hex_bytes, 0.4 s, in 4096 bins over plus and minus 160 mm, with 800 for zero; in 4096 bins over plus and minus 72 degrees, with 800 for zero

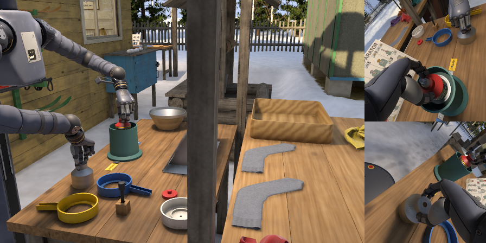R -401 528 1160, 0 100 0, 3 0 100, 39, tips 15 19 124, 24 73 125, 6 73 125, -10 40 61, -21 40 55. L -283 429 1449, -4 100 -3, -49 1 87, 46, tips 15 -16 125, 24 -77 125, 6 -77 125, -10 -41 65, -21 -40 59. Base. Camera 614, 0 29 96, 100 1 0

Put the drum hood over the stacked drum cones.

7F0821763800800800BF58008008008008008008008008008018077D97F98067EC8077FE75B80080080085380080080080080080080080080080080080080780680F800800800
